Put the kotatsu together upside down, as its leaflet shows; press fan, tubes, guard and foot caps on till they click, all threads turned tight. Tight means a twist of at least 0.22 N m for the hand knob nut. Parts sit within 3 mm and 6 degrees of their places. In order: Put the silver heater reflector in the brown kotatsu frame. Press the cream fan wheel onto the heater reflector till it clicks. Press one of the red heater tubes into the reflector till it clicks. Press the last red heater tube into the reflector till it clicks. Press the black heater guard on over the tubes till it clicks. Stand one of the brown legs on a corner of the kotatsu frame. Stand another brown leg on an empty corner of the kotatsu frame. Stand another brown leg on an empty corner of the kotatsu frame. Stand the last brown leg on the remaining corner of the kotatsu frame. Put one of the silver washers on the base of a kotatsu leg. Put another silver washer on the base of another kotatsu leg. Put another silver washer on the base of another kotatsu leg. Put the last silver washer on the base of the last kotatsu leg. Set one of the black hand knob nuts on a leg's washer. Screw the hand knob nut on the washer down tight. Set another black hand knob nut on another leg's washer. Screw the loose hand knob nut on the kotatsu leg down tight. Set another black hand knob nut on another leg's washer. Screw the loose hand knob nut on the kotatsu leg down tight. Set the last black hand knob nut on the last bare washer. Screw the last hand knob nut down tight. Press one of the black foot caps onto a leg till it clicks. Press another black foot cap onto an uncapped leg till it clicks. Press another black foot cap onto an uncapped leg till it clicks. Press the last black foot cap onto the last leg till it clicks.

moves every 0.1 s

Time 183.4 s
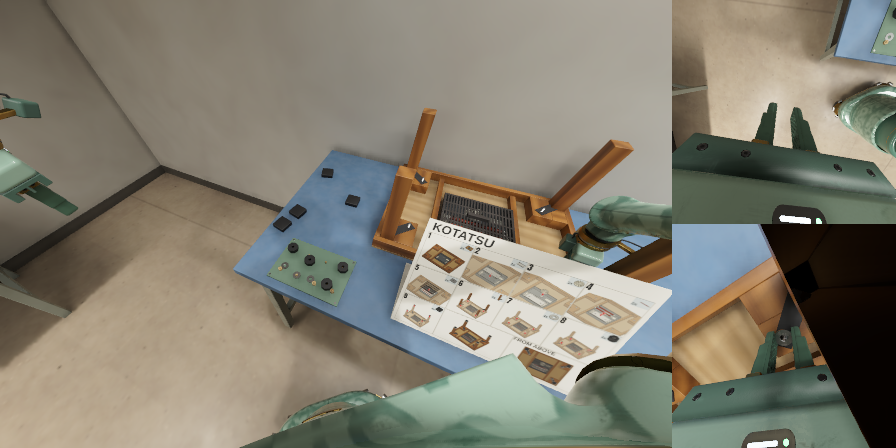C551 R663649320511599491437500422022e630551274 L378577317490598518586518453021e370537237 E485550

hold
R499504500
hold
R499501500
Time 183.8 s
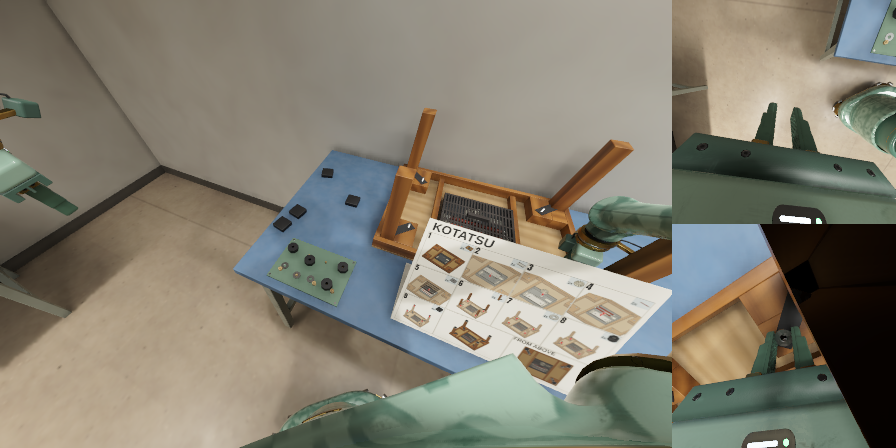C551 R663649320511599491437500423022e629551274 L378577317490598518586518453021e371537237 E485550

R499498500
R500494500
R500490499
R497492501
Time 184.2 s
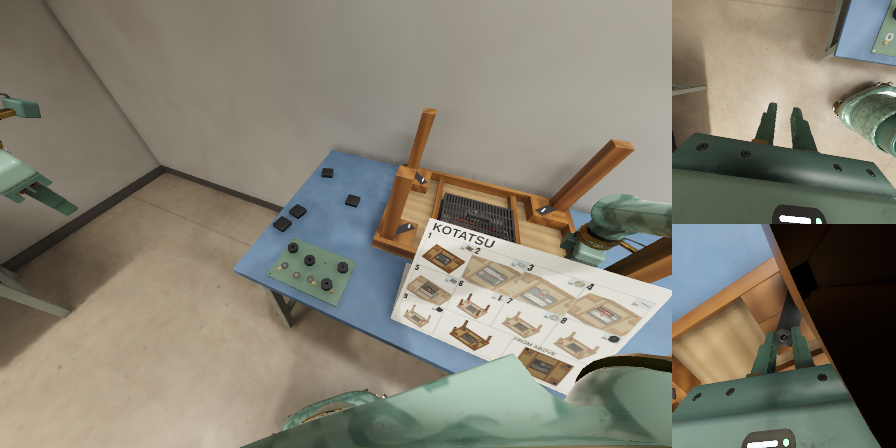C551 R663647320511599491437500422022e630550273 L378577317490598518586518453021e370537237 E485550

R496496503
R496499503
R497499502
hold
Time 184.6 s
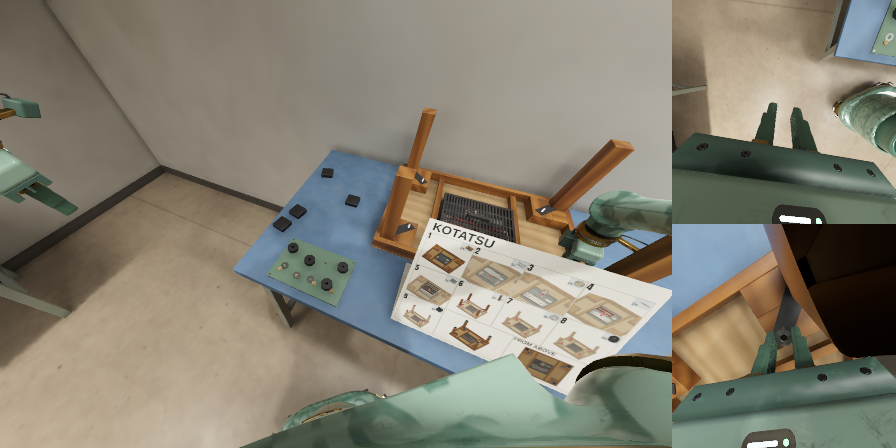C551 R662646321511599491437500422022e630550273 L378577317490598518586518453021e370537237 E485550

hold
hold
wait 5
R501502500
R501504500
